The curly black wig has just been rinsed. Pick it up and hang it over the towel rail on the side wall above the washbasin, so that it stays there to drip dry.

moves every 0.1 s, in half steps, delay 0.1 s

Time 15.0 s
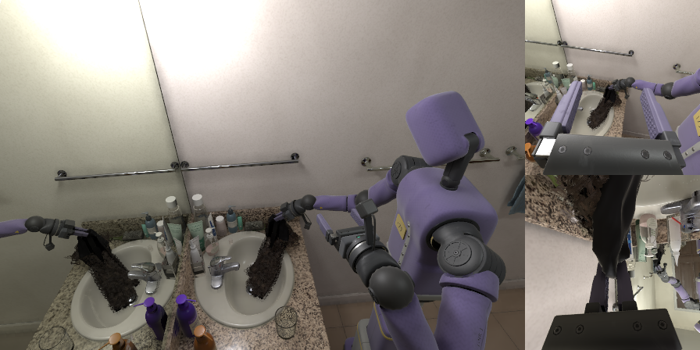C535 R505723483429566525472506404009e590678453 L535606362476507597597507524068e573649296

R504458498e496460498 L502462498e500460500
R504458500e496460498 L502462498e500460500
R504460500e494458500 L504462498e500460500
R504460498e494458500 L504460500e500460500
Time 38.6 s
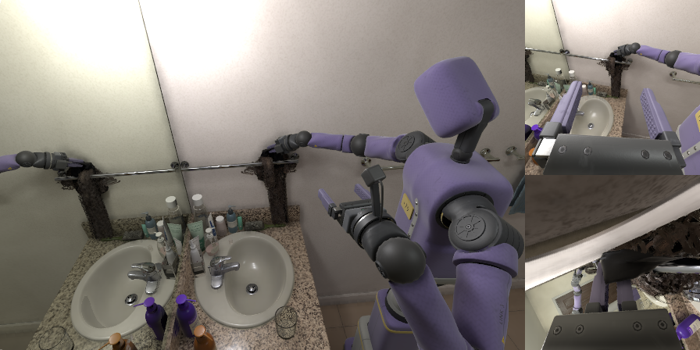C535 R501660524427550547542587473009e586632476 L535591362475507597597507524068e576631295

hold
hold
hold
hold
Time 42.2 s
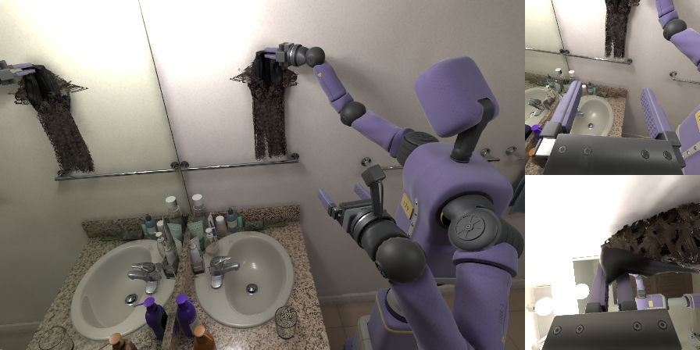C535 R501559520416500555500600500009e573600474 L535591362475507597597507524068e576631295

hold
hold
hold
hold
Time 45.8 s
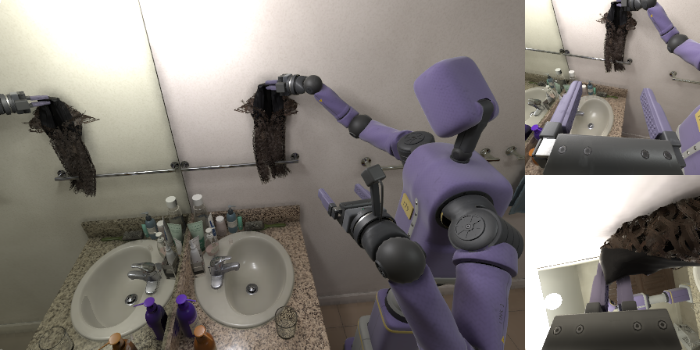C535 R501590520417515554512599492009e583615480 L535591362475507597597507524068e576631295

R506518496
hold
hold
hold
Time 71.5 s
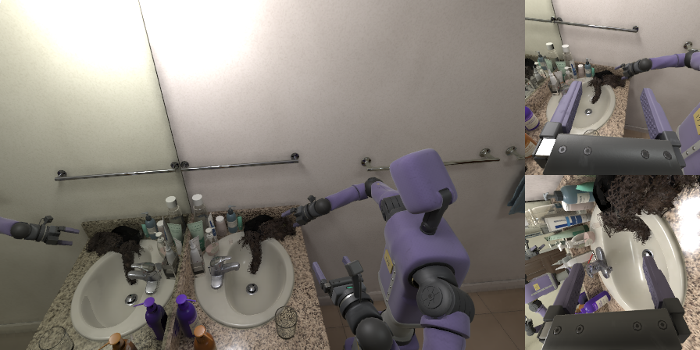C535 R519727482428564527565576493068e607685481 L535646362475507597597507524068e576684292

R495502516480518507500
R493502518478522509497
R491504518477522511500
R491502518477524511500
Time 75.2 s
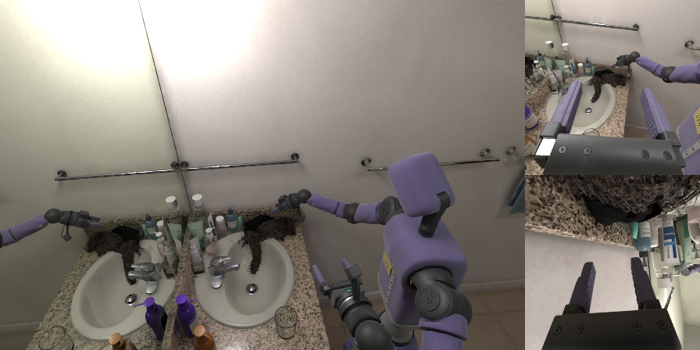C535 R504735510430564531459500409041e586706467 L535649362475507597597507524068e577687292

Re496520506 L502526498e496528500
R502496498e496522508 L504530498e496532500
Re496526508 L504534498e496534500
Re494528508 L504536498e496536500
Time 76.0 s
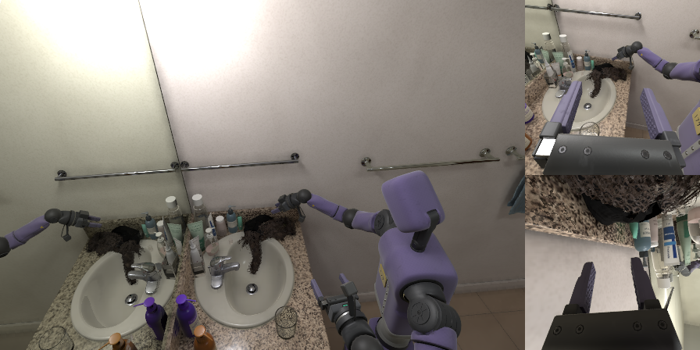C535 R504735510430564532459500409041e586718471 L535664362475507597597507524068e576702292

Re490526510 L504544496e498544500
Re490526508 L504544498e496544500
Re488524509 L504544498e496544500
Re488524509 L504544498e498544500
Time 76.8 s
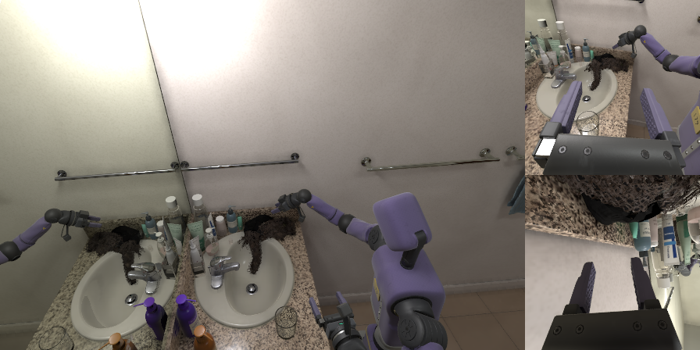C535 R504735510430564532459500409041e584729475 L535684362475507597597507524068e576721291

R504498498e486522507 L504536498e494538500
Re484522507 L504534498e494536498
Re484518507 L504530498e492532498
Re486514505 L504526498e494530500
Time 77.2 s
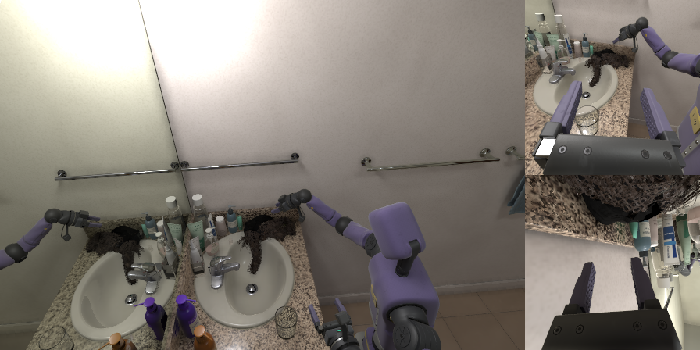C535 R504735510430564531459500409041e581734477 L535692362475507597597507524068e576730291

R502500498e488512503 L504524496e496526500
Re490510502 L504520496e496522500
L504518498e498518500
R504500498 L502514498e496514502
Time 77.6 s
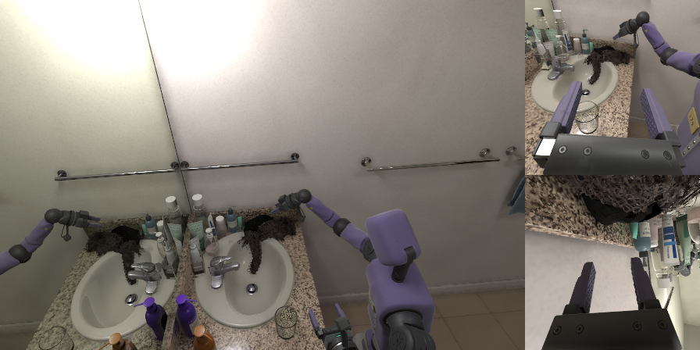C535 R504735510430564531459500409041e580737478 L535698362475507597597507524068e575735291

L502510498e496510502
Le496506500
L504502498
hold
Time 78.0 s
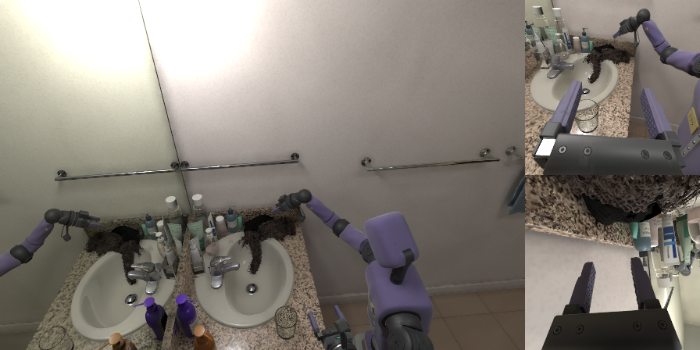C535 R504735510430564531459500409041e579738478 L535700362475507597597507524068e575738291

hold
R492508500502500500497
R478518503506498502500
R458532504512496503500
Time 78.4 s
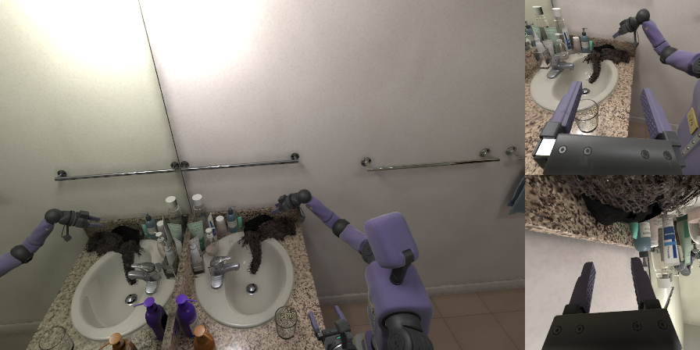C535 R503736510430564532459500409041e578738478 L535700362475507597597507524068e575738291

R444542507514496505500
R438546509516494505500
R440546509516494505497
R456542506512496505500
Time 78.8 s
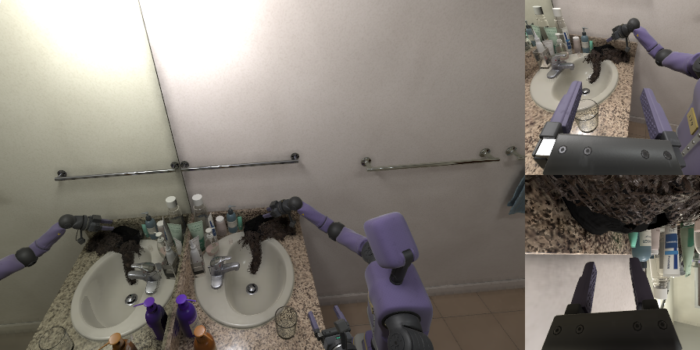C535 R491745512427559535462508408038e572741475 L535700362475507597597507524068e575738291

R472536503508498504500
R486532501
R494530500502500502500
R498528498
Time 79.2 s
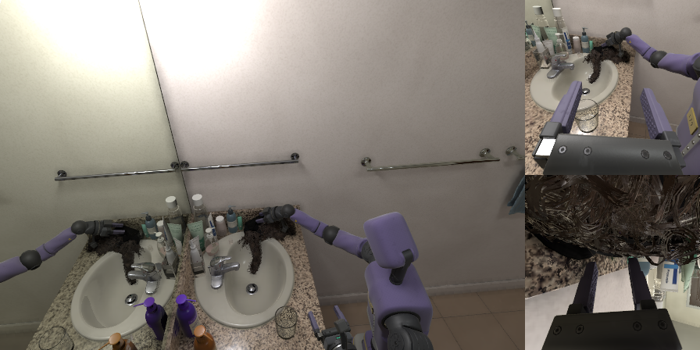C535 R484753514425555537464513408035e568742471 L535700362475507597597507524068e575738291

R500524498
R502514500
hold
hold
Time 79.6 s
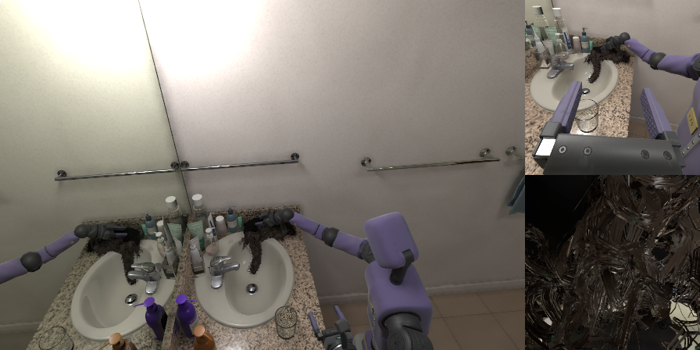C535 R483758514425554537464513408035e567743470 L535700362475507597597507524068e575738291

R502506498500500500497
R502510498500500500490
R504506498500500500490
R504504500
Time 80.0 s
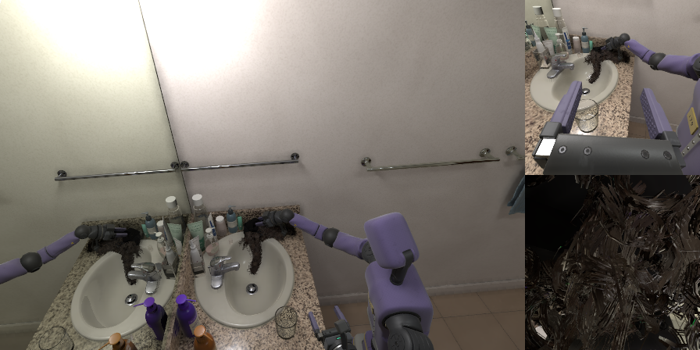C535 R483759514425554537464513408026e567744470 L535700362475507597597507524068e575738291

hold
R502504500500500498500
R502504500500500498490
R504504500500500498490
R504504502500500498491
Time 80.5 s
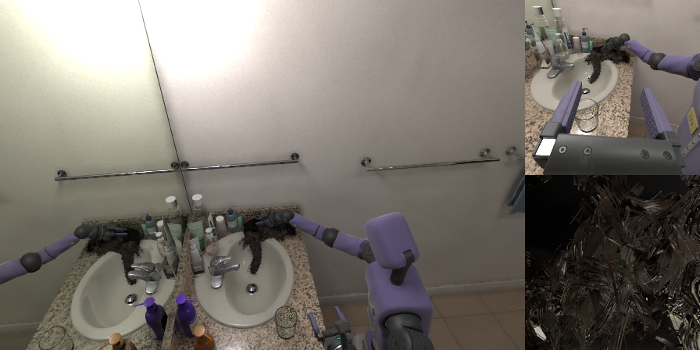C535 R483759514425554537464513408018e567744470 L535700362475507597597507524068e575738291

R504502502500500500491
R502504502500500500494
R502504502500502498494
R502504502500502498495
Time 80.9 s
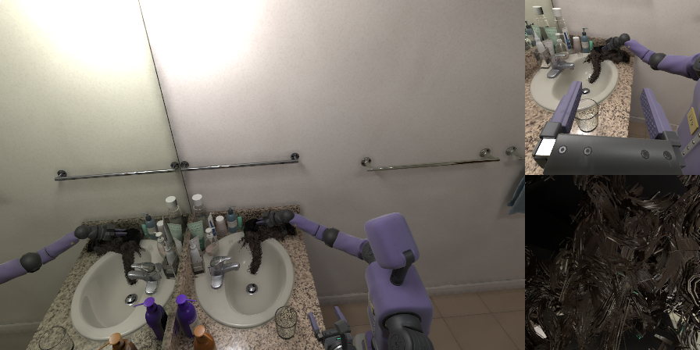C535 R483759514425554537464513408010e568744470 L535700361475507597597507524068e575738291

R502504504500500500495
R504504502500500500495
hold
hold
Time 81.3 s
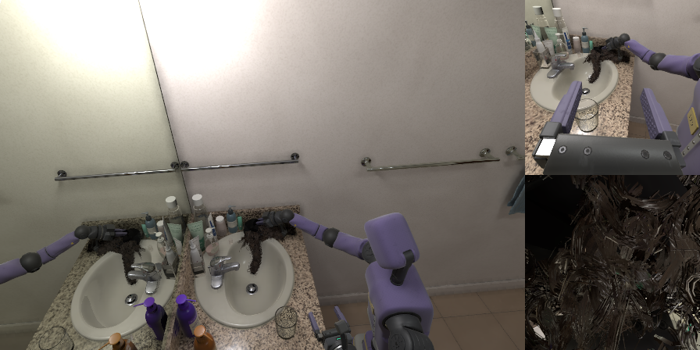C535 R483759513425554537464514408010e568744470 L535700361475507597597507524068e575738291

hold
R504490502
R506476500
R508458496
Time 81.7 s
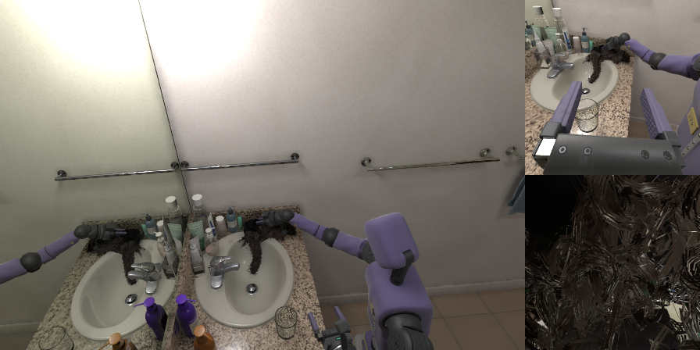C535 R483758513425555538464514408009e568744470 L535700362475507597597507524068e575738291

R510442494
R512436489
R511436487e490484500
R511440483502498500500
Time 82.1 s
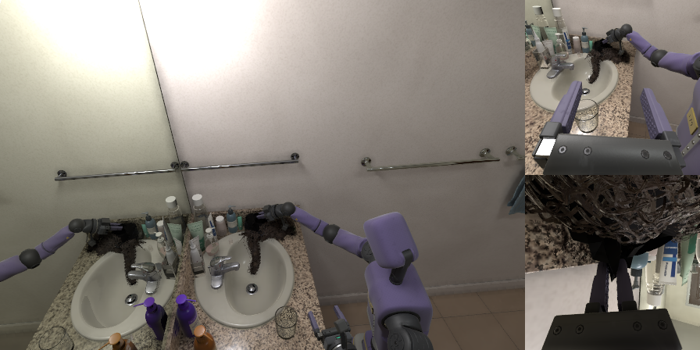C535 R485746512425555538464514408009e568741472 L535700362475507597597507524068e575738291

R511440477
R513436471504498500500
R514430463508496500500
R516430457510494500500
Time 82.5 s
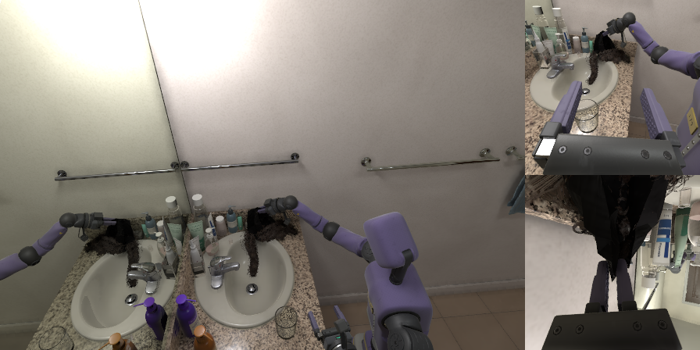C535 R487733507425554538465516408009e567737473 L535700362475507597597507524068e575738291

R518432453510494500500
R518434451510494500500
R516432451510492500500
R514434453510492500500
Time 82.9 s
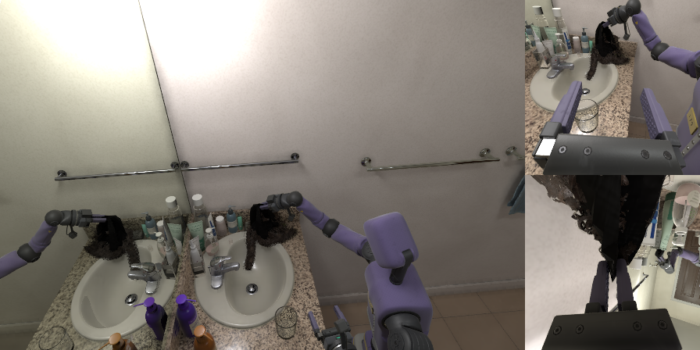C535 R490718497424552539469523408009e566733474 L535700362475507597597507524068e575738291

R514440455508494500500e482468495
R512454465506496500500e488472497
R509468478506496500500
R506482490
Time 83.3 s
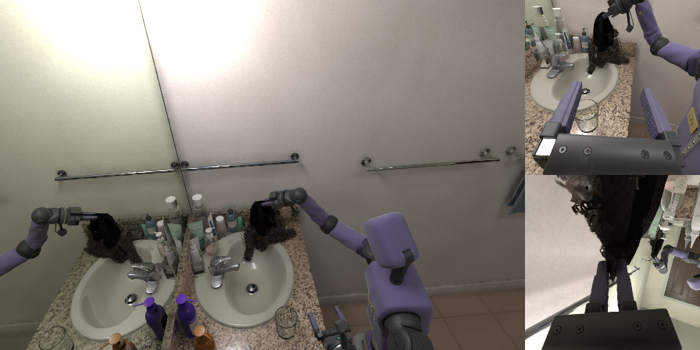C535 R492707489423550539473529408009e564727473 L535700362475507597597507524068e575738291

hold
R502498498
hold
hold
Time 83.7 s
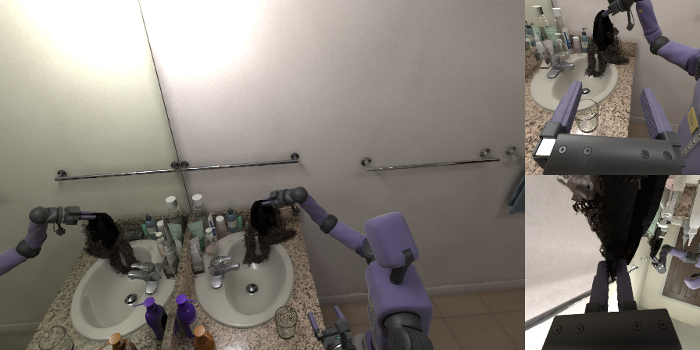C535 R492706488423550539474530408009e563726473 L535700362475507597597507524068e575738291

hold
hold
R502500500
hold
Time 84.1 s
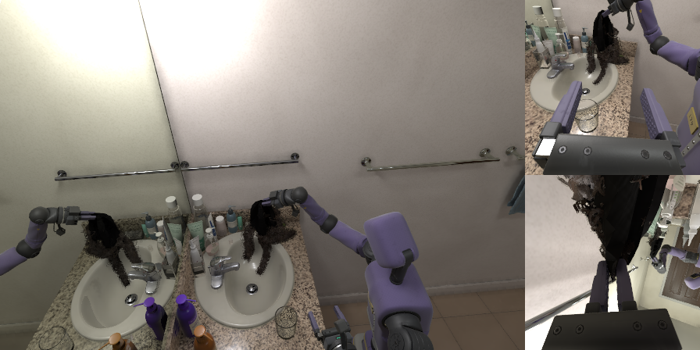C535 R492706488423550539474530408009e563726473 L535700362475507597597507524068e575738291

hold
hold
hold
hold
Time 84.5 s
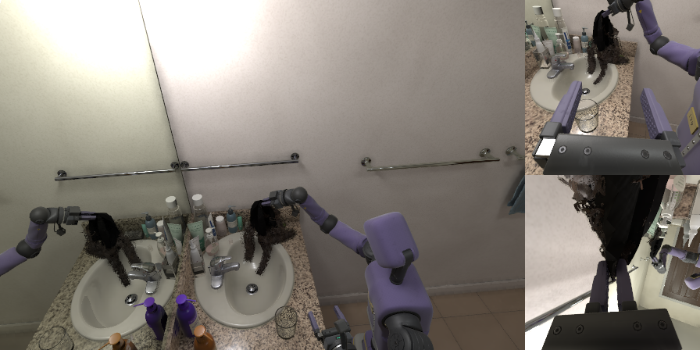C535 R492706488423550539474530408009e563726473 L535700362475507597597507524068e575738291

hold
hold
hold
hold
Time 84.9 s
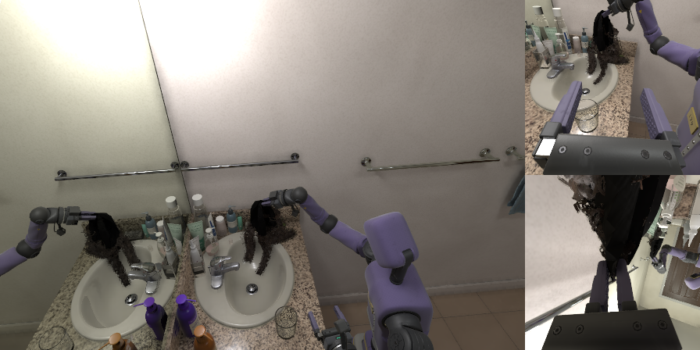C535 R492706488423550539474530408009e563726473 L535700362475507597597507524068e575738291

hold
hold
hold
hold
hold
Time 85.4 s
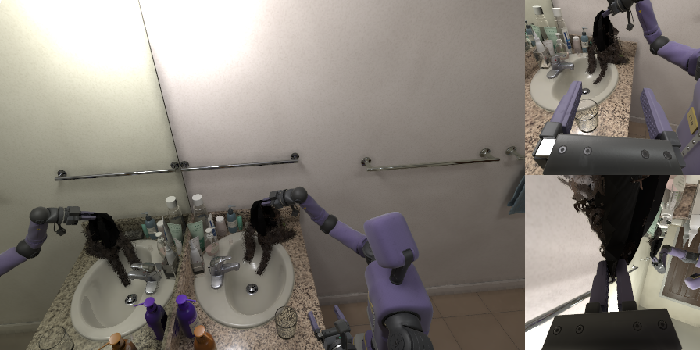C535 R492706488423550539474530408009e563726473 L535700362475507597597507524068e575738291

hold
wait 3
R504494498 L504496498
R504488498e500488500 L504490498e498492500
R504482498e504478502 L504484498e498486502
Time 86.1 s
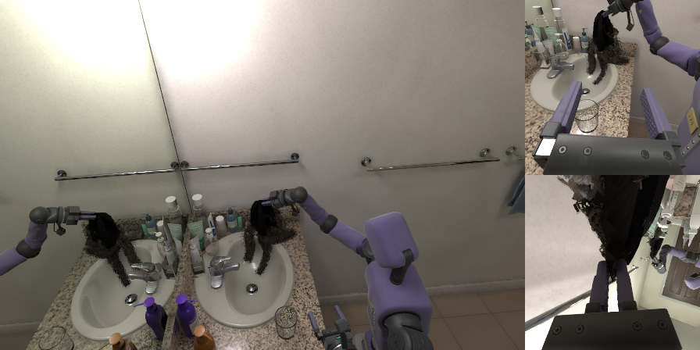C535 R492705488423550539474530408009e563726473 L535699362475507597597507524068e575737291

R504476498e504472500 L504478498e498480502
R504470498e502468500 L504474498e500474502
R504464498e502462498 L504468498e500466502
R504458498e502456498 L504460498e500460502
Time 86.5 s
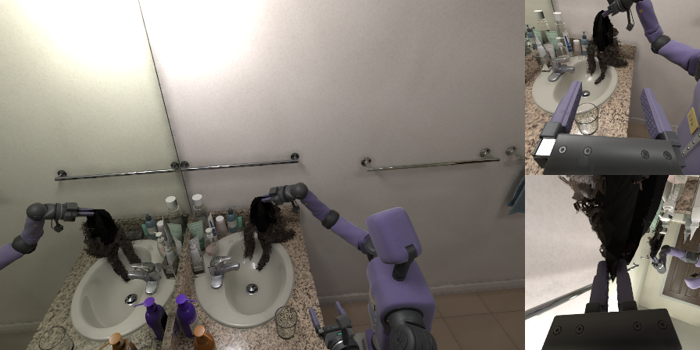C535 R492700488423550539473530408009e565720474 L535694362475507597597507524068e575733291

R504454498e502452498 L504454498e498456502
R502448498e500448496 L504450498e496452502
R502446500e498446494 L504448498e496450500
R504452498e500454496 L502456498e498456502
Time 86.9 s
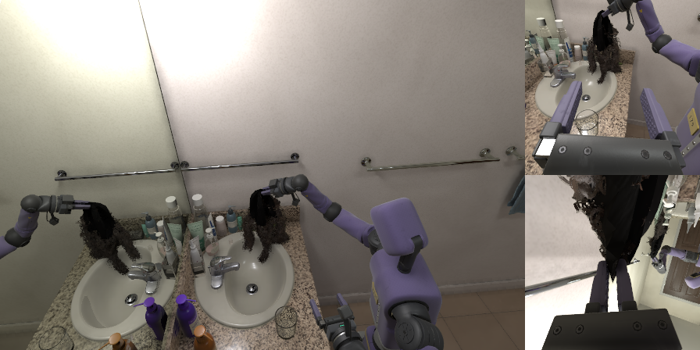C535 R492689488423550539473530408009e566709474 L535683362476507597597507524068e575723291

R504456498e500456496 L502458498e498458502
R502458498e500456496 L504458498e498460502
R504460498e500458496 L504462498e500462502
R504458498e500458496 L504462498e500462502
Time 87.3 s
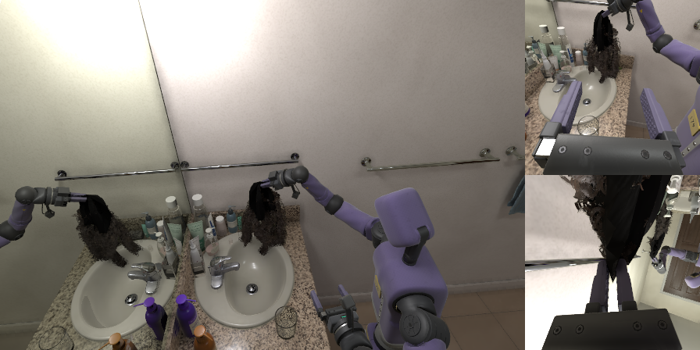C535 R492680489423550539474530408009e566699473 L535674362475507597597507524068e575713291

R504456498e498456496 L504460498e498460502
R504458498e498458496 L504460498e496462502
R502464498e500464496 L502466498e498466504
R502462498e500460496 L502464498e498464504
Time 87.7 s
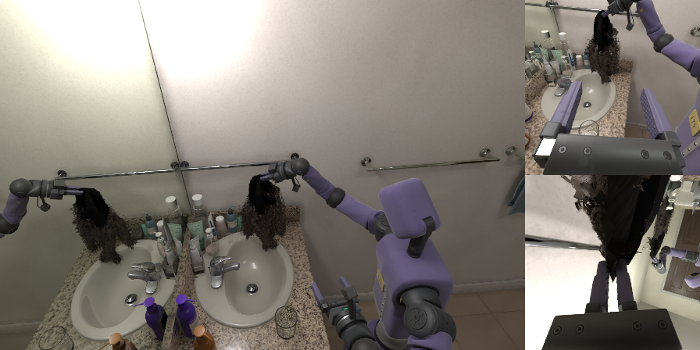C535 R492671489423550539474530408009e567690473 L535665362475507597597507524068e576704291

R504458498e500458496 L504460498e498462504
R506454498e498456496 L504456498e498458502
R504456498e498456496 L504458498e498458502
R502458498e498458496 L504460498e498462502
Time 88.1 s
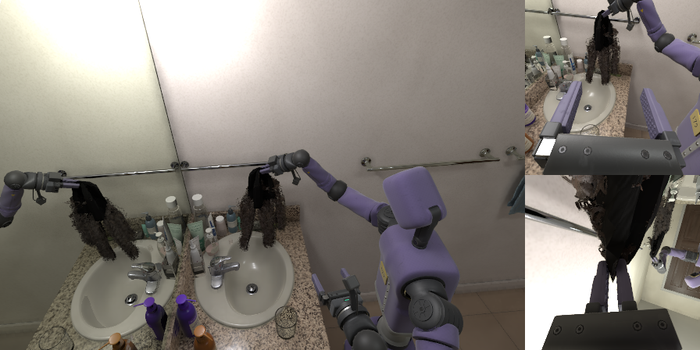C535 R492662489423550539474530408009e568680473 L535657362475507597597507524068e576695291

R504460498e498460496 L504462498e498464504
R504456498e498456496 L504458498e498460504
R504452498e498452496 L504454498e498456502
R504454498e498454496 L504456498e498456502
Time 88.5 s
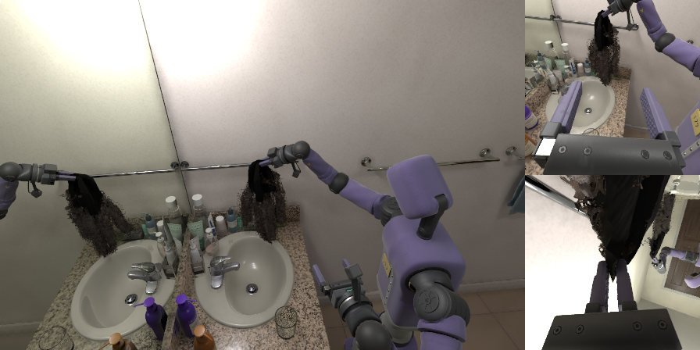C535 R492653489423550539474530408009e568671473 L535647362475507597597507524068e576686292

R504454498e498454496 L502458498e498458502
R502456498e498456496 L502458498e498460502
R502456498e498456496 L504456496e496460502
R504458498e498458496 L504460496e496462502
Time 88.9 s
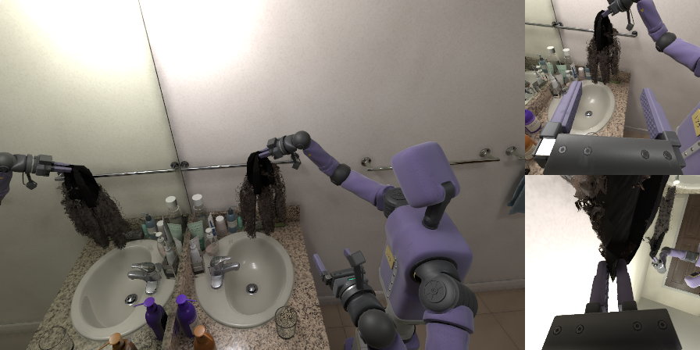C535 R492644489423550538474530408009e569661473 L535638362475507597597507524068e577677292

R506464498e498462498 L504466498e498466502
R504466498e498464496 L504466498e498466504
R504458498e496458494 L504458498e496460504
R504452498e496452496 L504456498e496456502
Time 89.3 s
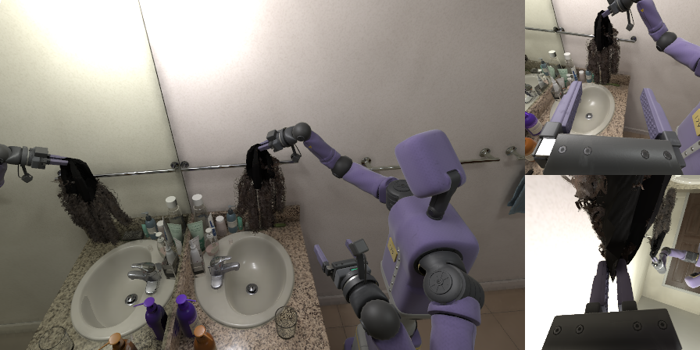C535 R492636489423550539474530408009e569652473 L535630362475507597597507524068e577668292

R504458498e498456496 L504462498e496462502
R504460496e496462496 L504462498e496464504
R504458496e496458496 L504458498e496460504
R504456498e498454496 L504458498e498458502
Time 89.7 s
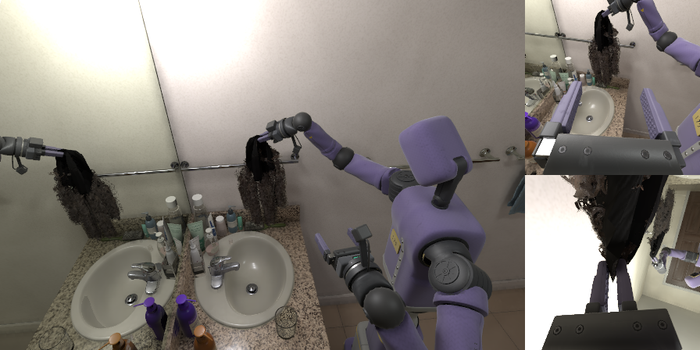C535 R492627488423550539474530408009e570643473 L535621362475507597597507524068e577659292

R504456498e498456496 L504460498e498460502
R504456498e496456496 L504458498e496460502
R504458498e496456496 L504458498e494460502
R504460498e496460496 L504462496e496462502
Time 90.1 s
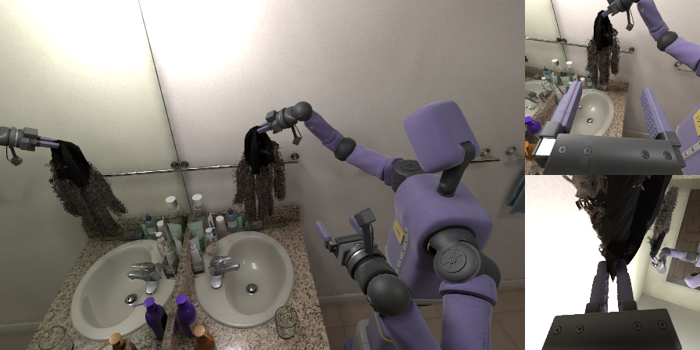C535 R492618489423550539474530408009e570633473 L535612362475507597597507524068e577650292

R504462498e496460496 L502464496e496464502
R504462498e496462496 L504464498e496466504
R504466498e498462498 L504468498e500466504
R504472496e500466500 L504474498e502470502
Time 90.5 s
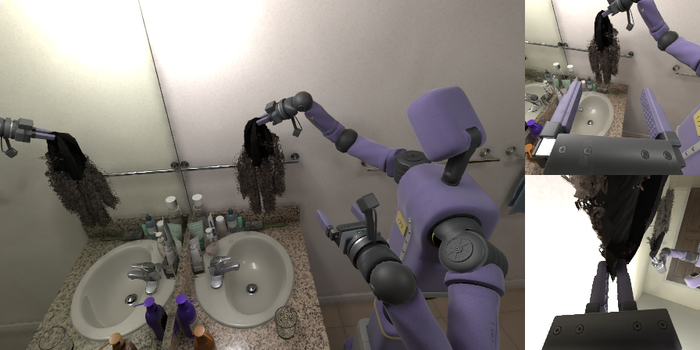C535 R492610489423550539474530408009e570625473 L535604362475507597597507524068e577642292

R504478498e498474498 L504480498e498478502
R504484498e496484496 L504486498e496488502
R504490498e496494496 L504492498
Re498496498
